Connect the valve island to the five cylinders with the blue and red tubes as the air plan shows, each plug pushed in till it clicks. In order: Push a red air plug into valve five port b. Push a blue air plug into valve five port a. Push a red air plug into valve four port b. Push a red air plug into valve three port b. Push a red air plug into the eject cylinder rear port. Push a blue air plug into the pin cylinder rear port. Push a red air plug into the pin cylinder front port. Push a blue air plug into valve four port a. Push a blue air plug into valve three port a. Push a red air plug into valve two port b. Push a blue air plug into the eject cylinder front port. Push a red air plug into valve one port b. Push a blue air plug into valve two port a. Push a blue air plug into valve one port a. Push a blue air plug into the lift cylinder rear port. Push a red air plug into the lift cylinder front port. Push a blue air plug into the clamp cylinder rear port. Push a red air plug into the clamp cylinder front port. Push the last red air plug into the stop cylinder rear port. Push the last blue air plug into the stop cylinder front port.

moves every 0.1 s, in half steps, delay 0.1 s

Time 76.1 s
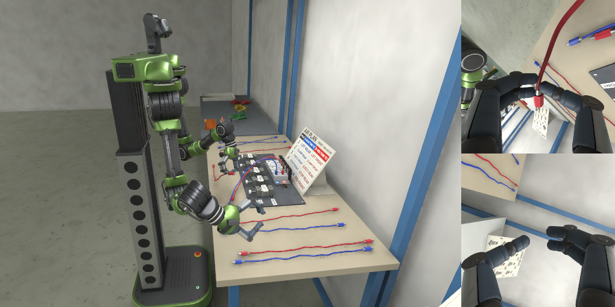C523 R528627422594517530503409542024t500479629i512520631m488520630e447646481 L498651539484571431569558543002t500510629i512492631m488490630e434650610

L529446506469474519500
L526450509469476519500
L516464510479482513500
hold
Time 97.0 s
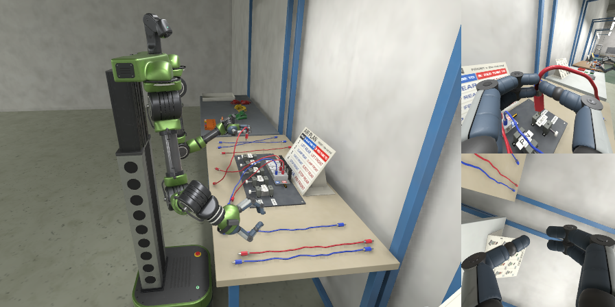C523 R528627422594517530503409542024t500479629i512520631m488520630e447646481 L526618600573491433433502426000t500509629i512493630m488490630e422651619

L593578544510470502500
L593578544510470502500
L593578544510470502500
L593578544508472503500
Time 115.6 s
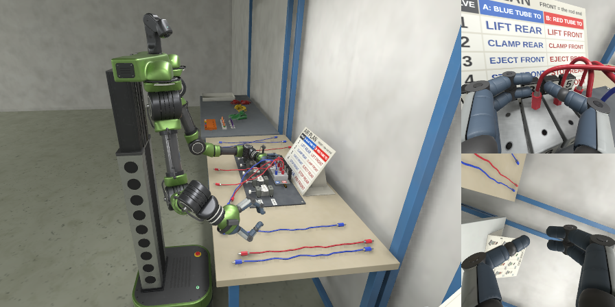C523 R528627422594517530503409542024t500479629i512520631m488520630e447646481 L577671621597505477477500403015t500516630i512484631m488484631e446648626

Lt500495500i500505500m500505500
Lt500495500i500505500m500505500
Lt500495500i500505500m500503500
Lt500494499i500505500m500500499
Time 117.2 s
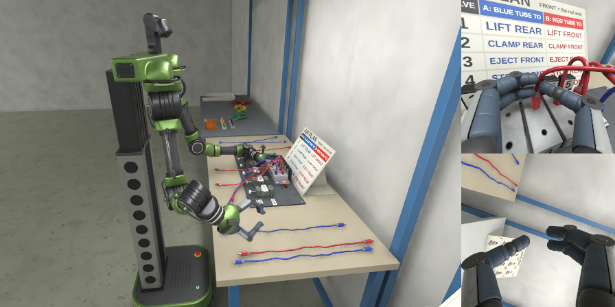C523 R528627422594517530503409542024t500479629i512520631m488520630e447646481 L577671621597505477477500403002t500510630i512492631m488489631e446648626

Lm500505498
Lt500492495i500506497m500506497
Lt500491495
Li500507497
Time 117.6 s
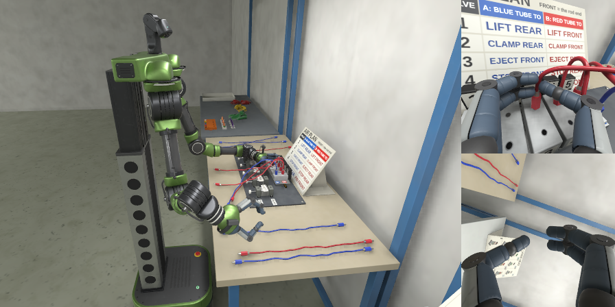C523 R528627422594517530503409542024t500479629i512520631m488520630e447646481 L577671621597505477477500403002t500509630i512492631m488489631e446648626

hold
hold
L498504501t500488491i500509494m500509495
L498510501t500485489i500512493m500512494
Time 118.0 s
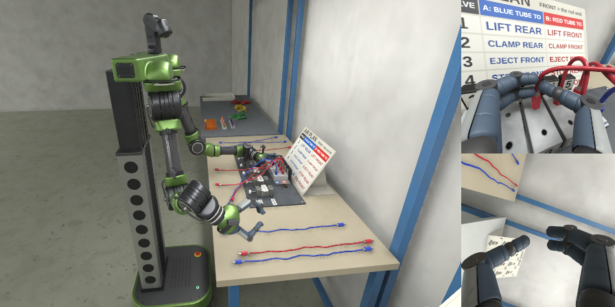C523 R528627422594517530503409542024t500479629i512520631m488520630e447646481 L577671621597505477477500403002t500509630i512492631m488489631e446648626

L498516501
L498522501
L497526500m500511494
L497526500
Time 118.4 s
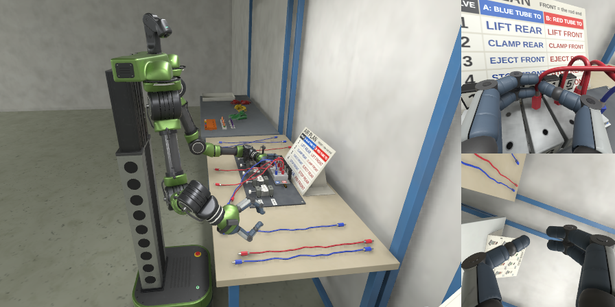C523 R527627422594517530503409542024t500479629i512520631m488520630e447646481 L577672621597504477477501403000t500508629i512492630m488490630e447647627

L497520500
hold
L496510498
L496500498
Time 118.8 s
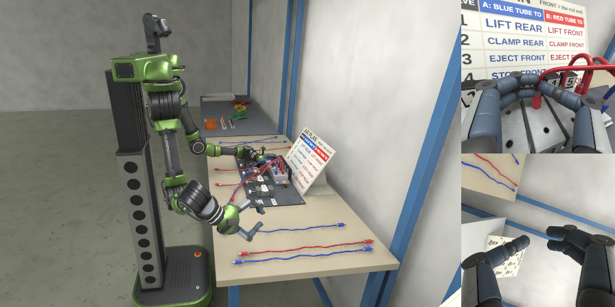C523 R527627422594517530503409542024t500479629i512520631m488520630e447646481 L577673621597504477477501403000t500508629i512492630m488490630e448647627

L497494500
L497490500
L497490500
hold
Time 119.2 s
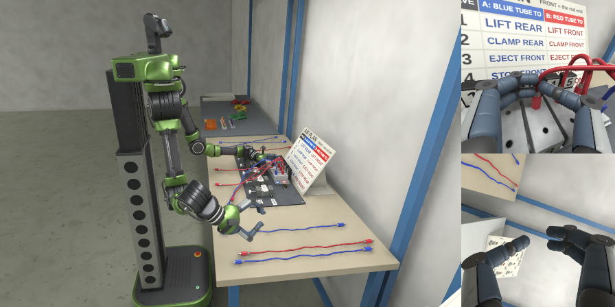C523 R528627422594517530503409542024t500479629i512520631m488520630e447646481 L577672621597505477477500403000t500508629i512492630m488490630e446648626

hold
hold
hold
hold
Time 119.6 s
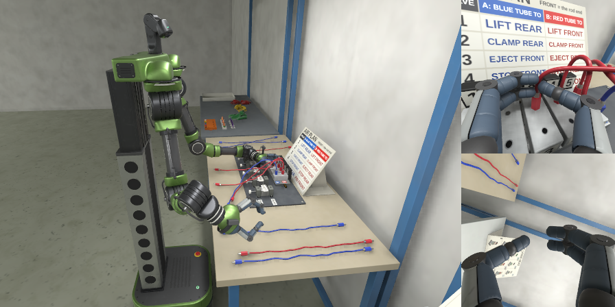C523 R528627422594517530503409542024t500479629i512520631m488520630e447646481 L577672621597505477477500403000t500508629i512493630m488490630e446648626

hold
L498494501
L497492500
hold
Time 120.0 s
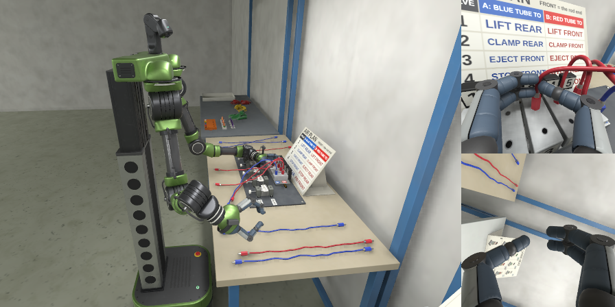C523 R528627422594517530503409542024t500479629i512520631m488520630e447646481 L577672621597505477477500403000t500508629i512493630m488490630e446648626

hold
hold
hold
hold
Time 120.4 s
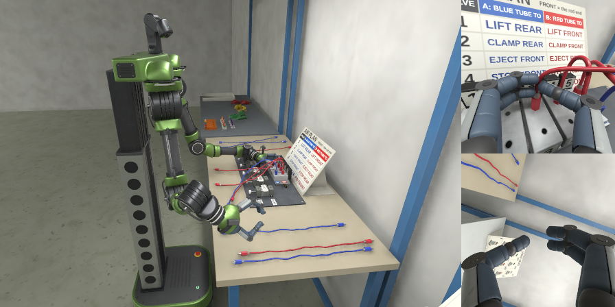C523 R528627422594517530503409542024t500479629i512520631m488520630e447646481 L577672621597505477477500403000t500508629i512493630m488490630e446648626

L498494501
hold
R497500503
R501504520504506502500 L496494501t500490493i500507496m500507496
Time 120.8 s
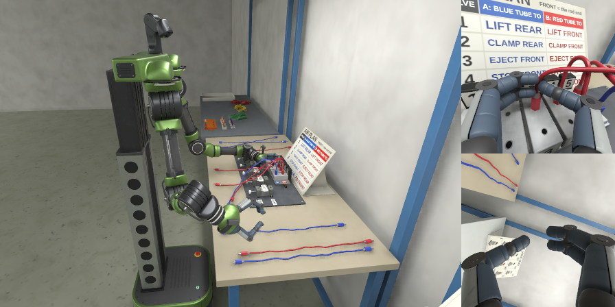C523 R528627422594517530503409542024t500479629i512520631m488520630e447646481 L577671621597505477477500403000t500508629i512493630m488490630e446648626

R507512542509514508500 L491494502t500500498i500499499m500500499
R512522566516522513500 L489494502t500508500i500492500m500494500
R515528585520528514500 L487494503t500509500i500491500m500494500
R516532595523532514500 L475496505t500509501i500492501m500494501
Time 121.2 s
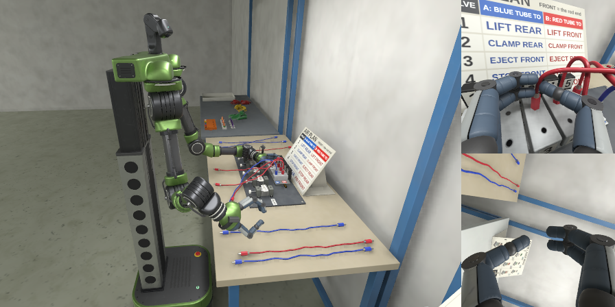C523 R529630428595519524509408537024t500479629i512520631m488520630e446648487 L576671621597505477477500403004t500511629i512491630m488488630e445648626

R515534600523534514500 L465498509501500502500t500504501m500497501
R514536599523534517500 L461494515503500510500t500504500i500495500m500496500
R511538599523532517500 L460488521505500522500m500497500
R506538595524532516500 L464484523507500533500
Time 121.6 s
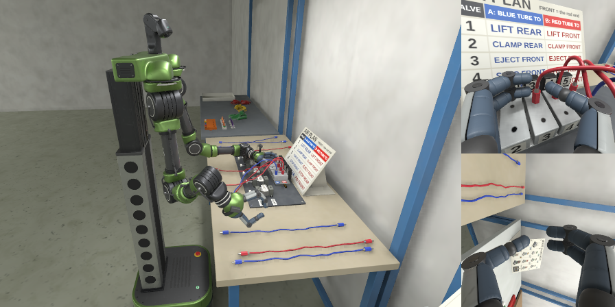C523 R533636445596526507524405520024t500479629i512520631m488520630e440651503 L571670622597507478477501403019t500519630i512482631m488483631e440649625

R503540595524532516500 L470480520508500540500i500499500
R499540594524532516500 L476476518509500545500
R496542593524532516500 L480472517511500546500
R492542592526532515500 L485468516511500546500
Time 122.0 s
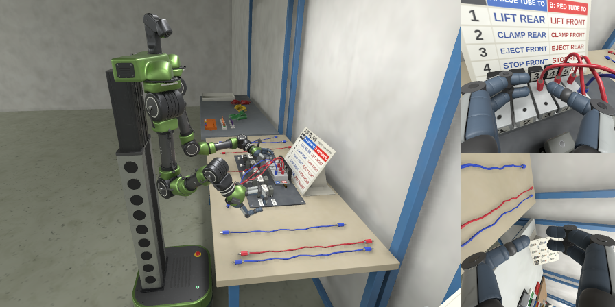C523 R534644462593536492536407500024t500479629i512520631m488520630e431651512 L566667626593530478477500403024t500521629i512480630m488481630e437650625

R488542590526532515500 L486464515511500546500
R485542590527532516500 L488462510511500546500
R482542589527532516500 L489458509509500545500
R479538589527530516500 L492454507509500545500
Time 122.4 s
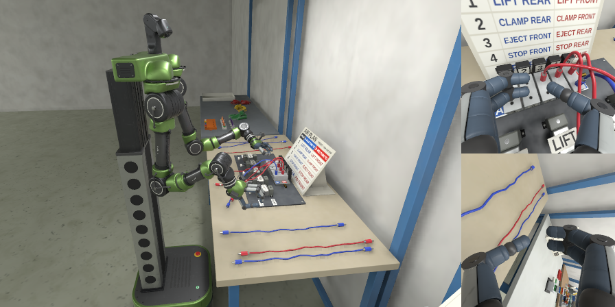C523 R532652478586547480543412477024t500479629i512520631m488520630e421650515 L563662629581556481477500403024t500521629i512480630m488480630e443649627

R476536589527530516500 L494452505512500545500
R473532592527530516500 L497448505512500542500
R471530591527532516500 L498446510513498534500
R468524591527532516500 L491444523518498511500
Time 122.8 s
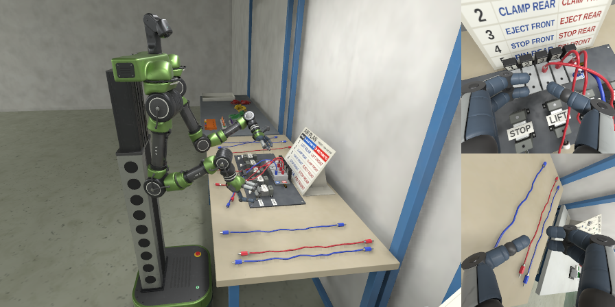C523 R528659494576559473544422455024t500479629i512520631m488520630e416649511 L562654630562577486477501403024t500521629i512480630m488480630e455644630

R465520591526532518500 L481446540522498486500
R461514592526530518500 L472452556528500471500
R458510592526530518500 L465460564528502465500
R456506593527532516500 L462466570531504465500
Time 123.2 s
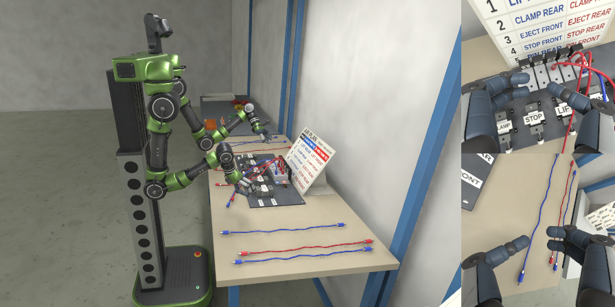C523 R522663511563571468540435435024t500479629i512520631m488520630e417650507 L559645637564577497479514403024t500521629i512480630m488480630e457644631

R456504593527532516500 L458470571532506467500
R453500593527532519500 L455470573535506470500
R452496591525532520500 L449472576536508471500
R452490591525532520500 L445472577536508471500
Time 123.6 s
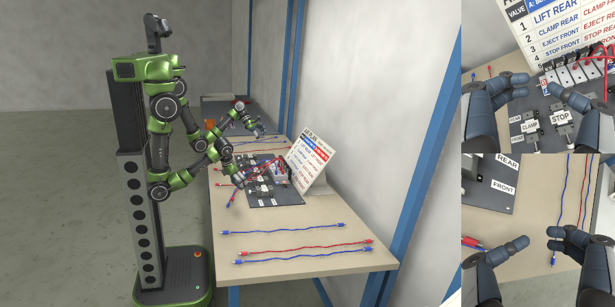C523 R514665528549582469531451419024t500479629i512520631m488520630e420650504 L553639650579561508481536409024t500521629i512480630m488480630e448647631

R451490593524532519500 L442470577537510473500
R452490594524532519500 L439468576536510474500
R453494596523534520500 L439466576537510476500
R456500596524534522500 L437466578537510476500
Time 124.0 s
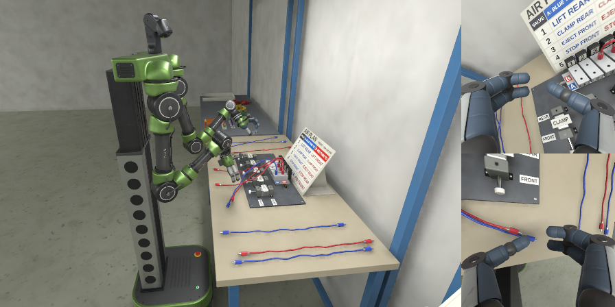C523 R505663545533591473519466408024t500479629i512520631m488520630e427651504 L543633664588544514483559421024t500521629i512480630m488480630e439649631

R457506598524534522500 L437462578540510476500
R459512596524532522500 L436462576539512477500
R460518595523532520500 L435460575540512479500
R462530591521534521500 L435462575540512479500
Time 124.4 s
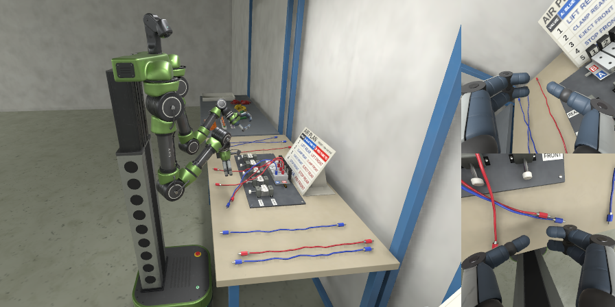C523 R497664562516597481502481402024t500479629i512520631m488520630e433651507 L532627679595527516489578438024t500521629i512480630m488480630e433650631

R462542588521534521500 L433462576539510477500
R469554577520532520500 L435462575539510477500
R474562565517528517500 L435464575539510477500
R480558547515522514500 L434464573539512477500
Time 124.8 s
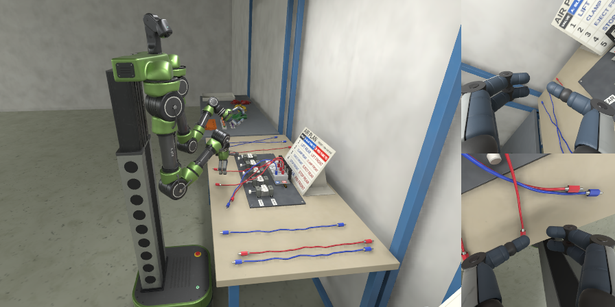C523 R490671579500600491483491402024t500479629i512520631m488520630e435651509 L521620692599510513496591459024t500521629i512480630m488480630e430650633

R485548531511516509500 L434464573539512477500
R490528516 L432466572539512477500
R495512507504504502500 L432466572539510477500
L437468565537510479500
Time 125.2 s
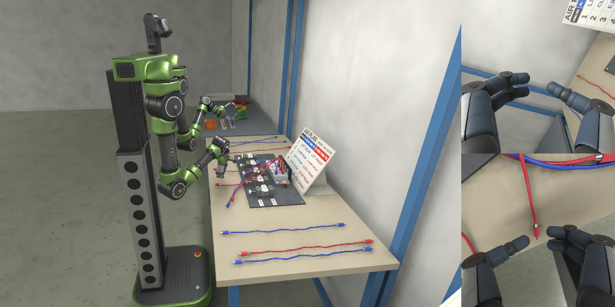C523 R487680586493600498473496404024t500479629i512520631m488520630e434651508 L509613706600494506507598482024t500521629i512480630m488480630e429649639

L445472558533510480500
L457478545525508483500
L468482530519504489500
L480488517510502494500
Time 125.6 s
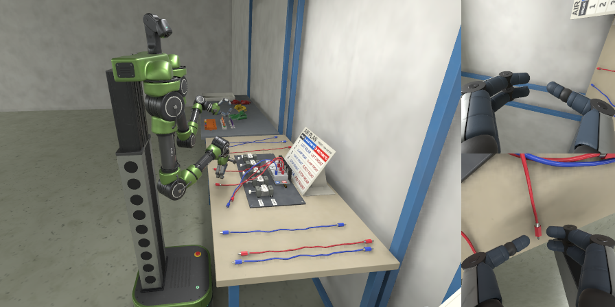C523 R487681587492600499472497404024t500479629i512520631m488520630e434651508 L499608717598481497519598501024t500521629i512480630m488480630e427647646

hold
hold
hold
hold
hold
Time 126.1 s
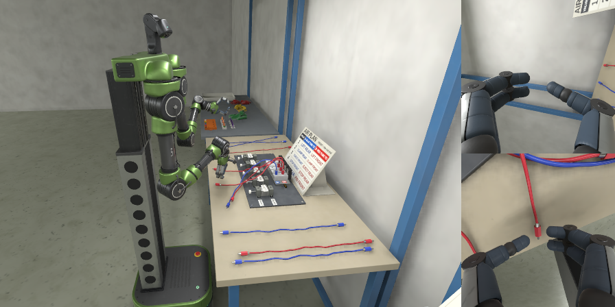C523 R487681587492600499472497404024t500479629i512520631m488520630e434651508 L497607719598479495522597505024t500521629i512480630m488480630e426646648

R499500496 L498500494
hold
R498500494 L498500494
hold
hold
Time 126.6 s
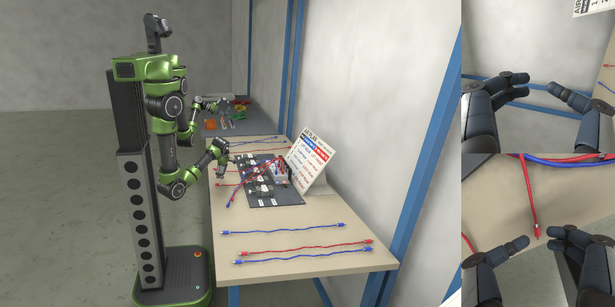C523 R487681586492600499472497404024t500479629i512520631m488520630e433651507 L497607719598479495522597505024t500521629i512480630m488480630e426647648

hold
R502524499t500501500i500499500m500499500
R502548499500502503500t500502499i500498499m500498499
R502564499t500503500i500497500m500497500
R502564499500504503500t500502500i500499500m500499500
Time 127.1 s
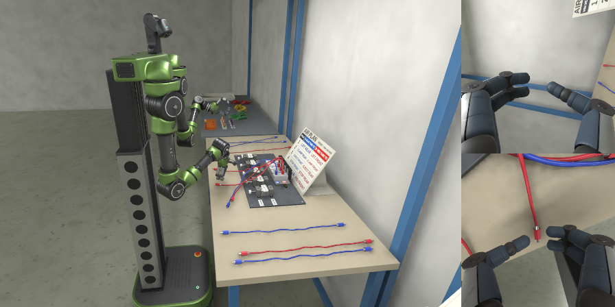C523 R488685586492600499472497404022t500480629i512519630m488519630e433651507 L497608719598479495522597505024t500521629i512480630m488480630e426647648

R500558497t500504498i500497499m500497499
R500550497t500501500i500499500m500499500
R499534498t500502499i500498499m500498499
R499520498t500503502i500496501m500496501
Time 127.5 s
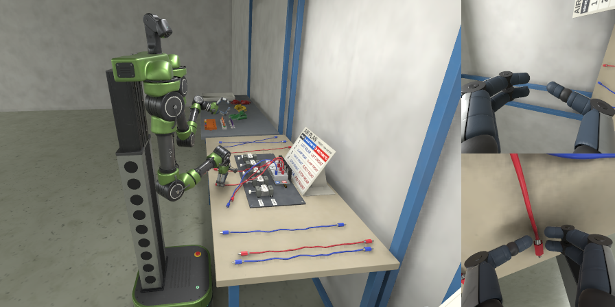C523 R488695586490599499471496405016t500484628i512517630m488517630e432651506 L497608719598479495522597505024t500521629i512480630m488480630e426647648

hold
Rt500503502i500496501m500496501
Rt500504501i500495500m500495500
Rt500504501i500495500m500495500
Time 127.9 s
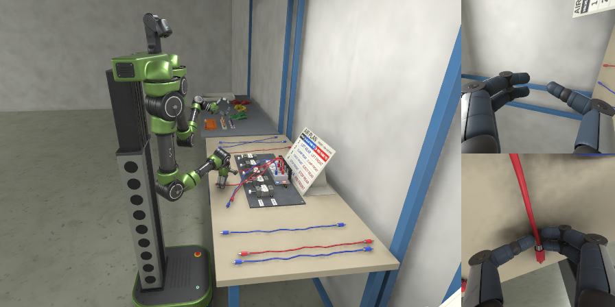C523 R488698587490600499471496405009t500487629i512513631m488513631e432651505 L497607719598479495522597505024t500521629i512480630m488480630e426647648

Rt500504501i500495500m500499500
Rt500504501i500495500
Rt500499500i500494499m500501499
R496502495t500499500i500493499
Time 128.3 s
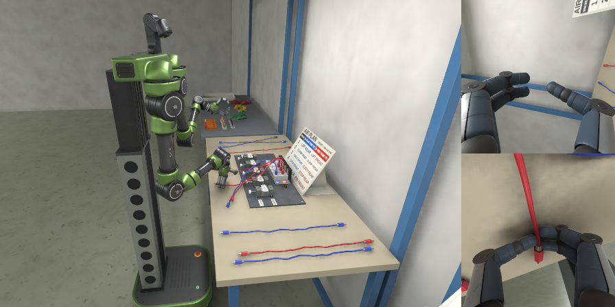C523 R488697587491600499471497404004t500490630i512509632m488512631e432651505 L497608719598479495522597505024t500521629i512480630m488480630e426647648

R496494495t500503498i500497498m500496498
R497478497t500507497i500496497m500494498
R499456498t500510495i500495496m500493497
R499442498t500507497i500496497m500495498
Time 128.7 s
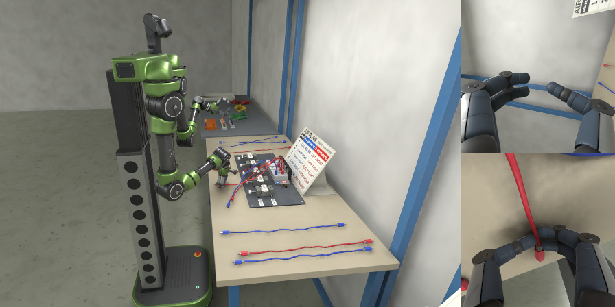C523 R488696586490600499471496405003t500490629i512508631m488511631e432651505 L497608719598479495522597505024t500521629i512480630m488480630e426647648

R499454498t500504498i500497498m500497499 L497498497
hold
hold
hold
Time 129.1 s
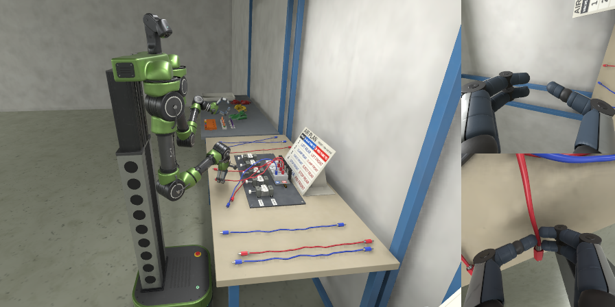C523 R488689586490600499471496405003t500490630i512509631m488511631e433651506 L497608719598479495522597505024t500521629i512480630m488480630e426647648

hold
R502476496501494492500t500506497i500495497m500496498
R506450492501490480500t500507495i500494496m500495497
R515426487504486470500
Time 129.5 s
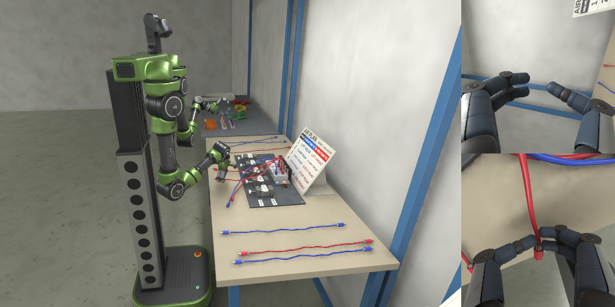C523 R488686586493600499472497404002t500490630i512509631m488511631e433651506 L497608719598479495522597505024t500521629i512480630m488480630e426647648

R523416480503484466500
R534414476503482463500t500507496
R543418473503482461500i500493497m500494498
R552424468502482459500i500494497m500495498
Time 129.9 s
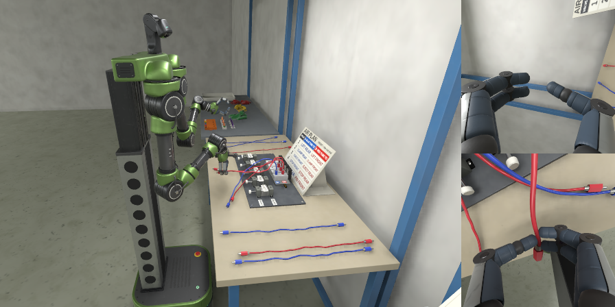C523 R494672583514599501482504402002t500491629i512509631m488510630e431651505 L497607719598479495522597505024t500521629i512480630m488480630e426647648

R558430466502482459500t500508495i500493496m500494497
R564434464503482461500
R567438464503484461500
R569442464502484459500
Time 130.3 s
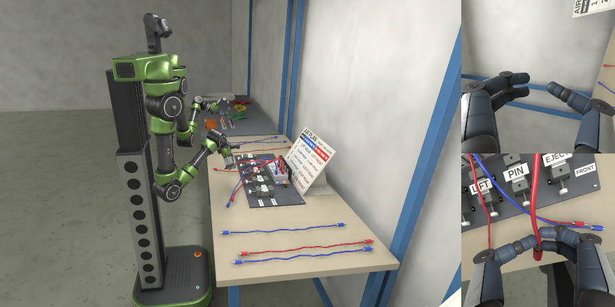C523 R505659577538592506495508400002t500491629i512509630m488510630e429651503 L497608719598479495522597505024t500521629i512480630m488480630e426647648

R572448464502484459500t500509495i500492497m500493497
R575452464502484459500
R578458465502486459500
R580464468502486459500i500492496
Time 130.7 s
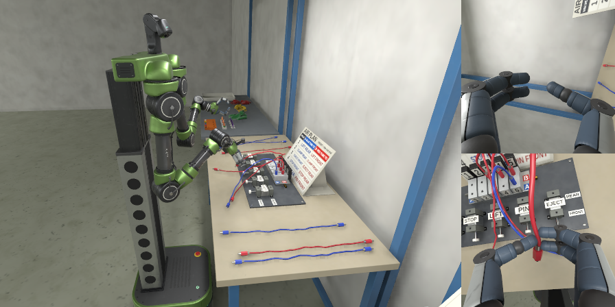C523 R519650572559580512507509401001t500491629i512508631m488510630e428651504 L497608719598479495522597505024t500521629i512480630m488480630e426647648

R583474468500486457500
R586484471500488457500t500510494
R586494474500488457500m500493496
R584508478500488457500t500511493i500491495m500492496
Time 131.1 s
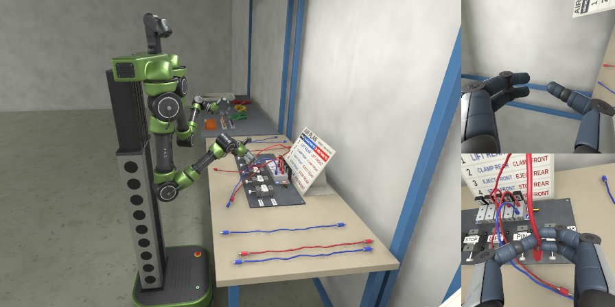C523 R535645567576563518518506402001t500491629i512508631m488510630e427651505 L497608719598479495522597505024t500521629i512480630m488480630e426647648

R579522482499490456500t500511492m500492495
R570540487498492457500t500513491i500489494m500491495
R562554489496494456500t500514490i500488493m500490494
R546566492495496457500
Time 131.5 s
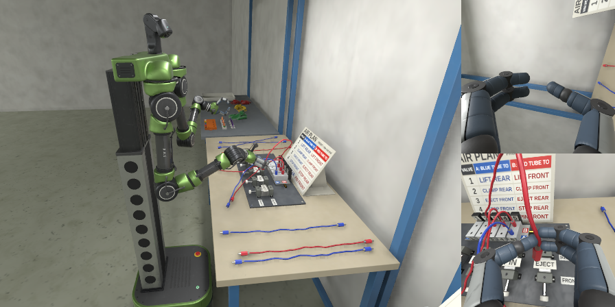C523 R550649564588541523525500403000t500491629i512508630m488510630e427651506 L497608719598479495522598505024t500521629i512480630m488480630e426647648

R531570497493498461500
R518564500493500467500
R511552501493502474500
R506538500494502481500i500489494
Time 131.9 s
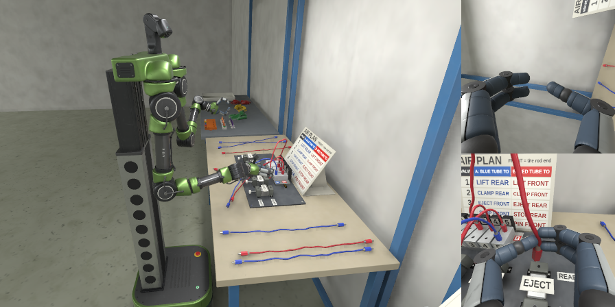C523 R556661564595521522525490404000t500492628i512508630m488510630e426651506 L497608719598479495522597505024t500521629i512480630m488480630e426647648

R502526499495502488500
R500516497
R499508498499500496500
hold
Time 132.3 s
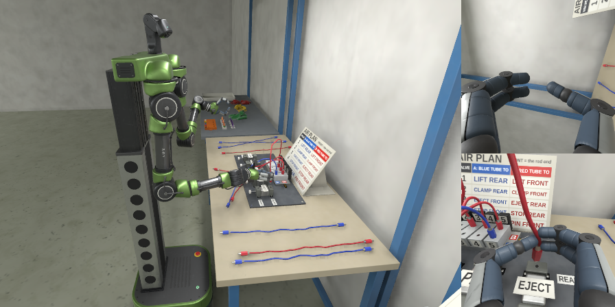C523 R557666564597515521523486404000t500492628i512508630m488510630e426651506 L497608719598479495522597505024t500521629i512480630m488480630e426647648

hold
hold
R502510499491498502500
R503520500485498505500
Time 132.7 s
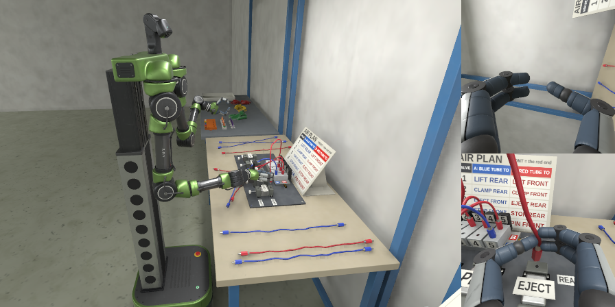C523 R557666564597514521523486404000t500492628i512508630m488510630e426651506 L497608719598479495522597505024t500521629i512480630m488480630e426647648

R503520500485498505500
R500514500
R499512498
R497512497
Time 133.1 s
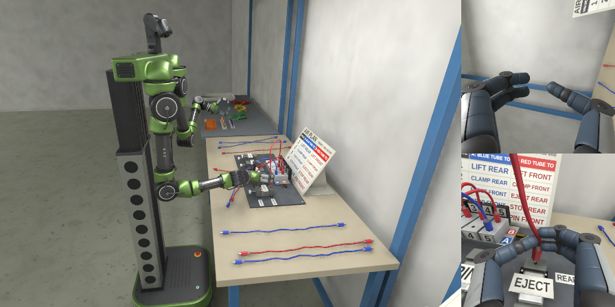C523 R557669565596518521524479405000t500492628i512508630m488510630e427651506 L497608719598479495522597505024t500521629i512480630m488480630e426647648

R497514497
R497514497
hold
hold
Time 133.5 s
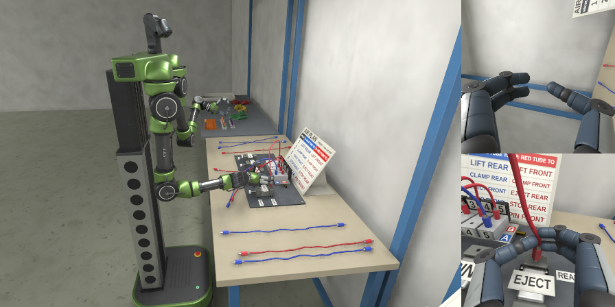C523 R557672564596518521524479405000t500492628i512508630m488510630e427651506 L497608719598479495522597505024t500521629i512480630m488480630e426647648

hold
R499508498
R499516498498500501500
R499522498
R499524498
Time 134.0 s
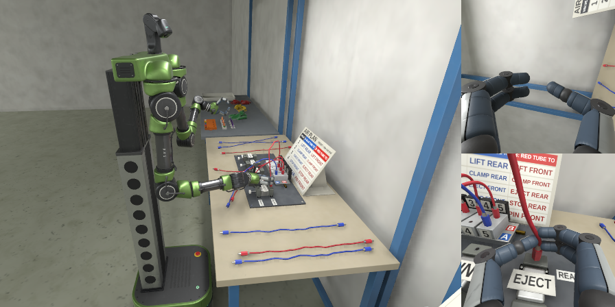C523 R557673564596518521524479405000t500492628i512508630m488510630e427651506 L497608719598479495522597505024t500521629i512480630m488480630e426647648

R497524497
R496526498
hold
hold
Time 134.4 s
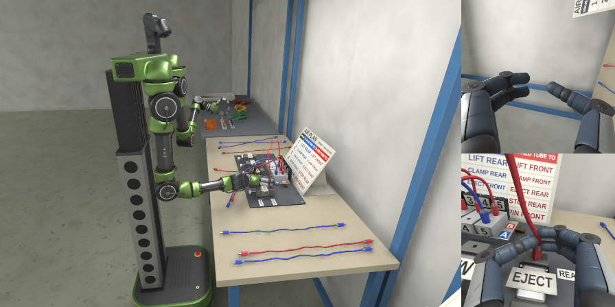C523 R558675564596518521524478405000t500492628i512508630m488510629e428651506 L496607719598479495522597505024t500521629i512480630m488480630e426647648

R496510498
R497500497
R497494497
R497490497
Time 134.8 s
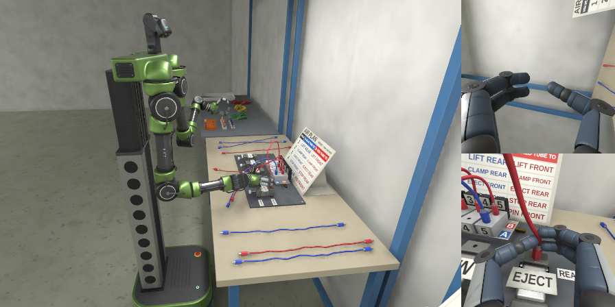C523 R558675565596519521525478406000t500492628i512508630m488510629e428651506 L497608719598479495522597505024t500521629i512480630m488480630e426647648

R496490498
hold
hold
hold
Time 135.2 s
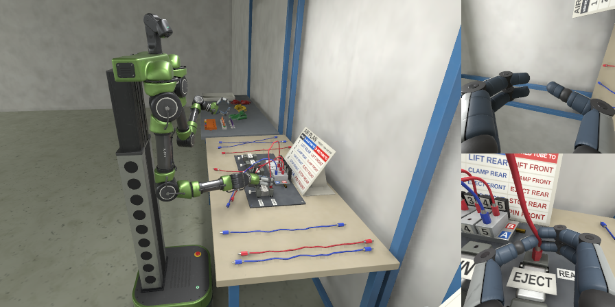C523 R558674565596519521525478406000t500492628i512508630m488510630e427651506 L497608719598479495522598505024t500521629i512480630m488480630e426647648

hold
R495496497t500513491
R492498497t500508494i500494496m500494497
R489496496t500498498i500502499m500501499
R486496496t500492501i500508501m500506501
